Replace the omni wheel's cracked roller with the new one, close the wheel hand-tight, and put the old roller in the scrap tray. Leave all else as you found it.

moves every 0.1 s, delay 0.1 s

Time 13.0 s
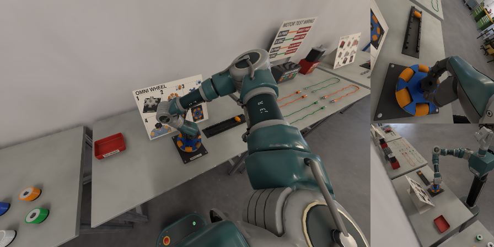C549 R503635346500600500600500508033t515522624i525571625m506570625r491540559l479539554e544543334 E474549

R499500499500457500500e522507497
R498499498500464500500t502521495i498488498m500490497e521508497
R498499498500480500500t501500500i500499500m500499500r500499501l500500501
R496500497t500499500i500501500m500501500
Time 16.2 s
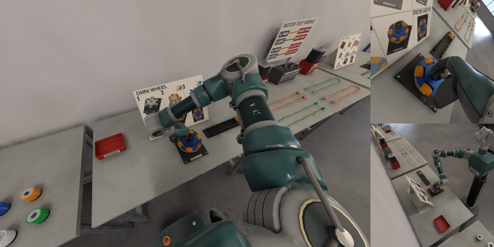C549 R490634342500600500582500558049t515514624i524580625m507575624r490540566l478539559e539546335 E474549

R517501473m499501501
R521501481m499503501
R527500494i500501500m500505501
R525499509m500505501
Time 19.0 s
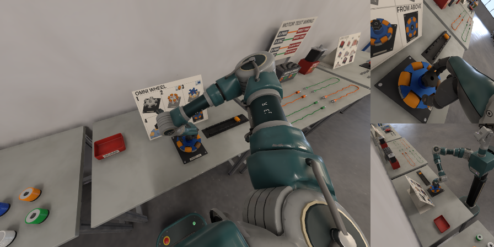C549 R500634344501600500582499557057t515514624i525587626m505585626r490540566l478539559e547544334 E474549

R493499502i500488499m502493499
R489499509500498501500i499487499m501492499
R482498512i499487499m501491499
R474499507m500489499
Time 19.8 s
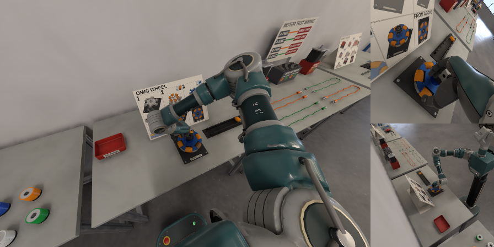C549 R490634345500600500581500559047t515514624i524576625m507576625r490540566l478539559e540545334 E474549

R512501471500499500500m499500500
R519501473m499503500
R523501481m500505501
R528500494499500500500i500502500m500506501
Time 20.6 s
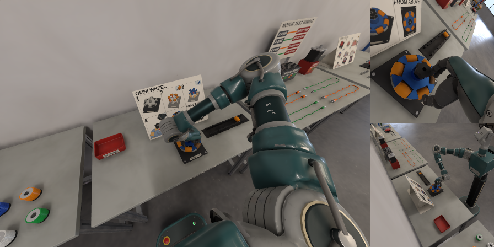C549 R503634339500600499580500561051t515514624i522579625m506580625r490540566l478539559e550544334 E474549

R483499519501498501500i502499500
R483499517i502494500
R480499512501498501500i501493500
R474499505500498500500i501495500m501493499
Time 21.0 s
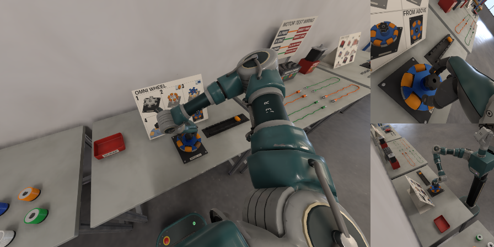C549 R499633347500600500579500561055t515514624i524582625m505586626r490540566l478539559e548542333 E474549

R472500494500498500500i500499500m501491499
R476500481500498500500m500487498
R489500471m499486498
R503499467500499501500m498488498
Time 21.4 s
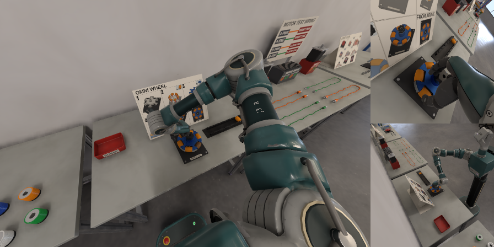C549 R490633344500600500577499564052t515514624i524580625m509583625r490540566l478539559e540543334 E474549

R515500468
R521501472499500500500m498500500
R524502482m499502501
R528500497499499500500i500502500m500505501
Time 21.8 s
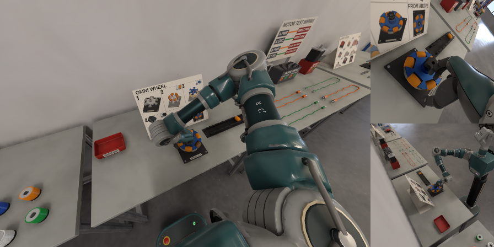C549 R496633334500600500576500565048t515514624i524579625m506574624r490540566l478539559e542543335 E474549

R524499511m500506501
R512499523500499500500i500503500m500505501e517494496
R498500526i500503501
R487499522501499500500i501504501
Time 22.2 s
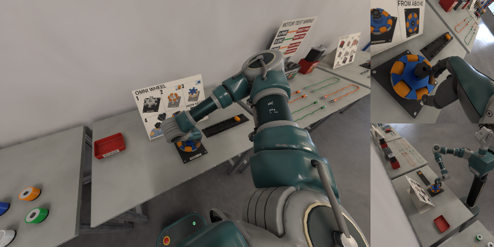C549 R504633339500600499576500565051t515514624i521579625m506580625r490540566l478539559e551543333 E474549

R482500518501498500500
R482500516i502495500
R479499511500498501500i502493500
R474499504500498501500i501495499m501494499
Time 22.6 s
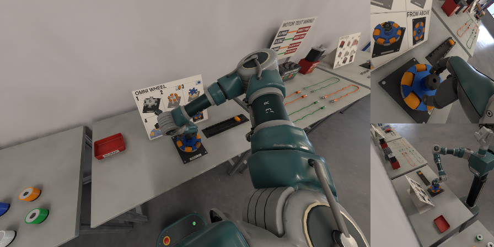C549 R499633347501600500575499566056t515514624i524583626m505586626r490540566l478539559e548542333 E474549

R473499492500498501500i500498500m501491499
R479500479500498500500m500489499
R492500470m499490499
R505500469
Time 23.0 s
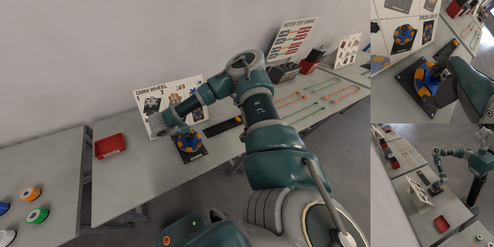C549 R490633344500600501573499568051t515514624i524580626m508580625r490540566l478539559e542543334 E474549

R516501471499500500500
R522502474499499501500m498503501
R525502483m499504501e520497497
R528500497500499500500i500502500m500504501e527495495
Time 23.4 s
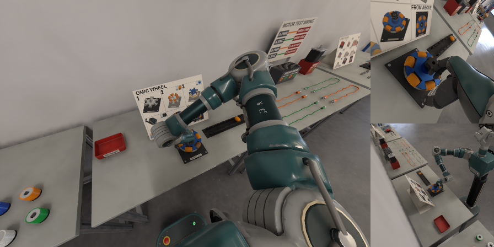C549 R497633333500600500572500569048t515514624i524579626m506576625r490540566l478539559e543544335 E474549

R522499512i500502499m500504500e529501494
R510499523i500503499e524510495
R500500529500499500500
R496501531
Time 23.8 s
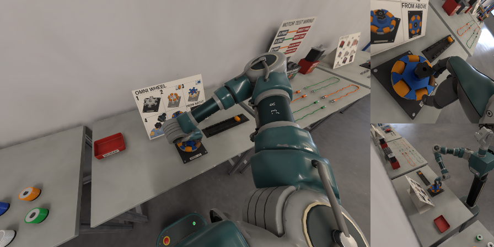C549 R504633339500600500572500569052t515514624i522583625m506580625r490540566l478539559e553543333 E474549

R496501523500498500500t500505500i501500500m500495500
Ri501501501m500490501
Rt500505500
R501499498501499500500t499504500m500495500
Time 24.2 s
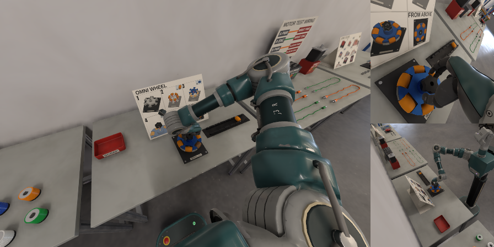C549 R504633347500600500571500570046t516518624i524584625m506574626r490540566l478539559e556544332 E474549

R500500499500498500500t499504500m500500499
R499500499500497500500t500499500m501498499
R499499498500493500500t501505499i499497500m500495499e508504498
R499499498500485500500t501511498i499494500m500491498r500500497l501500498e517508496
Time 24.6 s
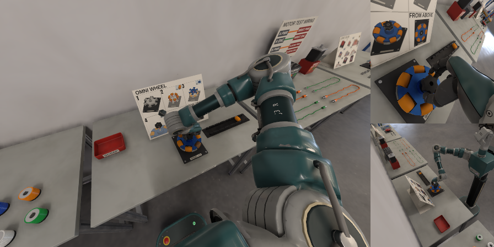C549 R504633347500600500568500573044t515519625i524584626m506573625r490540566l478539559e556544332 E474549

R499499498500471500500t501517496i499492499m500489497e531511491
R499498498500457500500r500500497l501501497e543509484
R499498498501453501500t501516497i500494499m500487496r500500497e550511477
R499497498501460501500m500486496l501500498
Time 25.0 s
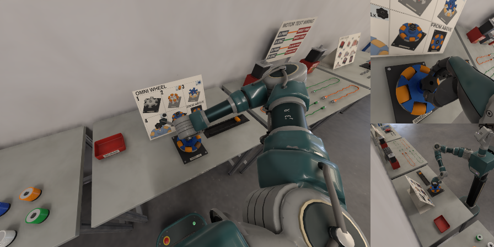C549 R504634347500600499528501596036t516523624i523576625m506573626r490540563l479540557e567548328 E474549

R499498499501474500500m500485496r500500497l500500498e530508483
R498498499500488500500t500515497l500500498
Rt500513497i500499500m499487496r500501497l500500498
Rt500510498i500501500m499488496r500501497l500501498
